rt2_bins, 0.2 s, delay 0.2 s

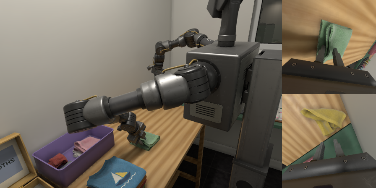R 650 -398 185, 13 -4 -99, 96 -24 14, 31. L 395 122 36, 4 -53 -85, 7 -85 53, 25. Base. Camera -161 784 662, 59 -71 -37, -78 -63 -4

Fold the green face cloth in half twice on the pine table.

0 128 128 128 128 128 128 184 127 135 130 131 128 128 189 128 128 128
